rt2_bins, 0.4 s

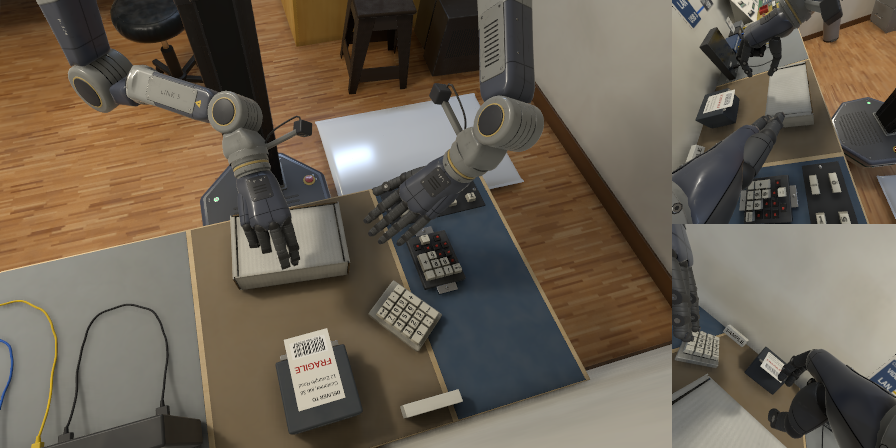R 519 33 140, 46 2 -89, 88 9 46, 41, tips 15 20 124, 23 76 126, 6 75 125, -10 40 66, -21 39 59. L 470 286 136, -31 16 -94, -30 92 25, 28, tips 56 -104 74, 27 -144 96, 4 -150 106, -18 -145 97, -40 -123 85. Base. Camera 812 35 768, -45 13 -88, 26 97 2

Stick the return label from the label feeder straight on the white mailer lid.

0 192 130 120 135 82 116 133 128 128 128 128 128 128 128 128 128 128 128 128 128 128 128 128 128 128 128 128 128 181 128 128 128 128 128 128 128 128 128 128 128 128 128 128 128 128 128 128
